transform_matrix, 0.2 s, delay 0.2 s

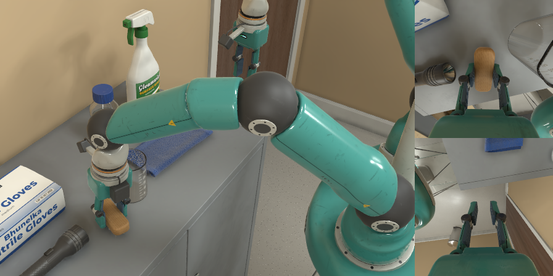R 483 -54 145, 3 0 -100, 99 -12 3, 26. L 524 412 28, 10 -4 -99, -36 -93 0, 35. Camera 9 939 803, 39 -68 -62, -85 -53 4
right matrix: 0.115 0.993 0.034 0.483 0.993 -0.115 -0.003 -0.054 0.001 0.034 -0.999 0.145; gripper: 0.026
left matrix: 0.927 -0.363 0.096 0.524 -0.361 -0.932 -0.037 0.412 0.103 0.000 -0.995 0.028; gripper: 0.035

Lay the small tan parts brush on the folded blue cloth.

right matrix: 0.116 0.993 0.033 0.483 0.993 -0.116 -0.003 -0.054 0.001 0.033 -0.999 0.145
left matrix: 0.910 -0.403 0.093 0.530 -0.401 -0.915 -0.041 0.411 0.102 0.001 -0.995 0.052; gripper: 0.025
